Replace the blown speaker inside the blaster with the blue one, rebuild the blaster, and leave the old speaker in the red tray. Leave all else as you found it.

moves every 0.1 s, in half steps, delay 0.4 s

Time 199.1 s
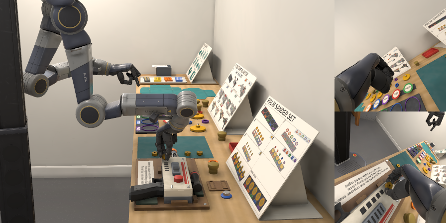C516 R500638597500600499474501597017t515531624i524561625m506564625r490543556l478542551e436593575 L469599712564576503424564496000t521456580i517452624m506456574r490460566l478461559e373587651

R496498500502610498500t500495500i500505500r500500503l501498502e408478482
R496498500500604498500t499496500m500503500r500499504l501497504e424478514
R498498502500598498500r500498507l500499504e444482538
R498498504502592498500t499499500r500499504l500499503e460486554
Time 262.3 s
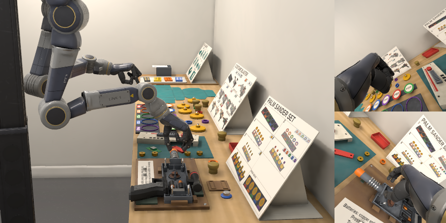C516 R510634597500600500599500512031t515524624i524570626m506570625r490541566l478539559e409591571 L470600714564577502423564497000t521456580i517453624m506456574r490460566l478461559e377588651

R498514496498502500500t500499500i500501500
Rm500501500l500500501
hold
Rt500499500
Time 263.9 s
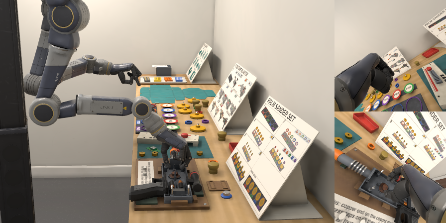C516 R509644587500600500600500505029t515525624i524569625m506569625r490541566l479539559e406590573 L470600714564577502423564497000t521456580i517453624m506456574r490460566l478461559e377588651

R498510498
hold
R496506498
hold
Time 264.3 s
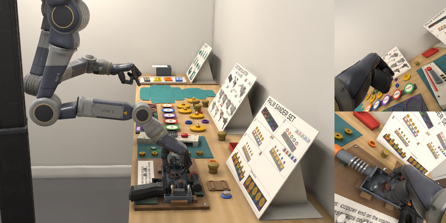C516 R509648587500600500600500504029t515525624i524569625m506569625r490541566l479539559e406590573 L470599714564577502423564497000t521456580i517453624m506456574r490460566l478461559e377588651

Rt500504500i500495500m500496501
hold
Rt500504500i500495500m500496500
Rt500504500i500495500m500495500
hold
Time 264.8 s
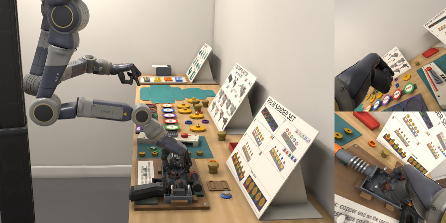C516 R509648587501600500600499505028t515525624i524568626m506568625r490541566l479539559e406590573 L469599715564577502423564497000t521456580i517453624m506456574r490460566l478461559e377588651

Rt500504500
Rt500503499i500498499m500499499r500500499
Rt501509497i499496498m500496497r500500497l500501498
Rt501515495i499493497m500493496l501500497
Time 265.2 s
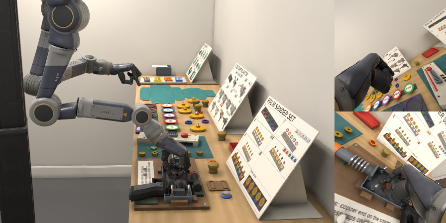C516 R509649587500600500600500504018t515529624i524561626m506562626r490541566l479539559e406590573 L470600714564577502423564497000t521456580i517453624m506456574r490460566l478461559e377588651

Rt501516495r500500497l501500497
R498496500i499493498m500494498r500500497l501501498
R498490500r500500497l501500498
R500484500t501512497i499494499r500500497l500500498
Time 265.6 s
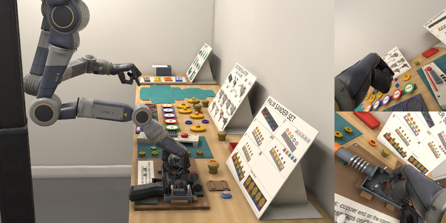C516 R509649587500600500600500504014t515531624i524560625m506561624r490541564l479539557e406590573 L470599714564577502423564497000t521456580i517453624m506456574r490460566l478461559e377588651

R498480500i499494498r500500497l500500498
R498474500l500500498
R498464498r500501497l500501498
R498448498
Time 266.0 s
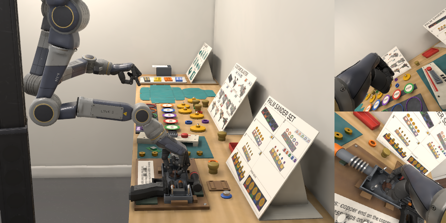C516 R509647587500600500600500504014t515532624i524560625m507561625r490540561l479539555e406590573 L470599714564577502423564497000t521456580i517453624m506456574r490460566l478461559e377588651

R498432500
R498436500t502512496r500501498l500501499
R498454500
R498474500t502514496i498493498r500501499l500501499
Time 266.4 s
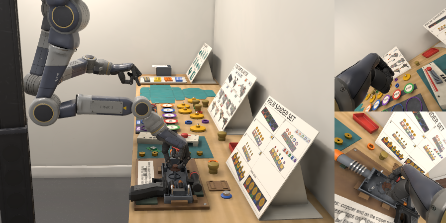C516 R509637587500600500600500504014t515531624i524559625m507561625r490541557l479540552e406590573 L470599714564577502423564497000t521456580i517453624m506456574r490460566l478461559e377588651

Rr499501499
Rt501509498i499495499m499496499
Ri499495498
R498498498
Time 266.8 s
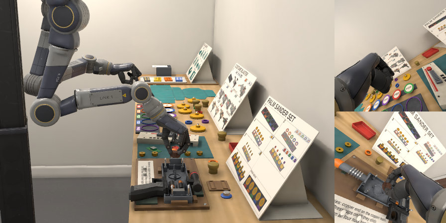C516 R509628587501600500600500504014t515531624i524560625m507561625r490542556l478541551e407590572 L470600714564577502423564497000t521456580i517453624m506456574r490460566l478461559e377588651

B500500503
Rt501511497i499494498m500495498 B500500510
B500500521
B501501533
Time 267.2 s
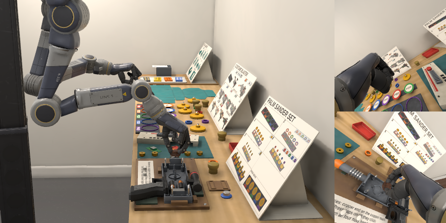C516 R509628587500600500600500505014t515531624i523560625m506561625r489543556l478542551e407590572 L470599714564577502423564497000t521456580i517453624m506456574r490460566l478461559e377588651

B501501544
B501501553
B501501561
B501501567
